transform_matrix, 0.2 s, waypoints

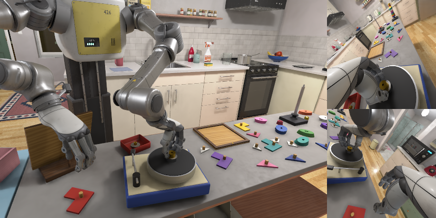R 580 -300 182, 0 0 -100, 94 34 0, 49, tips 13 18 134, 25 83 135, 7 83 135, -11 84 131. L 650 -17 121, 0 0 -100, 15 -99 0, 33, tips 15 -26 134, 25 -75 135, 7 -76 135, -11 -76 132. Camera 1049 -419 504, -69 62 -37, 66 75 3
right matrix: -0.344 0.939 0.004 0.580 0.939 0.344 -0.004 -0.300 -0.005 0.002 -1.000 0.182; gripper: 0.049; thumb: 0.013 0.018 0.134; index: 0.025 0.083 0.135; middle: 0.007 0.083 0.135; ring: -0.011 0.084 0.131
left matrix: 0.988 0.152 0.002 0.650 0.152 -0.988 -0.002 -0.017 0.002 0.002 -1.000 0.121; gripper: 0.033; thumb: 0.015 -0.026 0.134; index: 0.025 -0.075 0.135; middle: 0.007 -0.076 0.135; ring: -0.011 -0.076 0.132

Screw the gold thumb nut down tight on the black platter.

right matrix: -0.344 0.939 0.003 0.580 0.939 0.344 -0.003 -0.300 -0.004 0.002 -1.000 0.182
left matrix: 0.990 0.144 0.003 0.651 0.144 -0.990 0.007 -0.017 0.004 -0.007 -1.000 0.121; gripper: 0.029; thumb: 0.015 -0.030 0.134; index: 0.025 -0.071 0.135; middle: 0.007 -0.072 0.135; ring: -0.011 -0.071 0.132
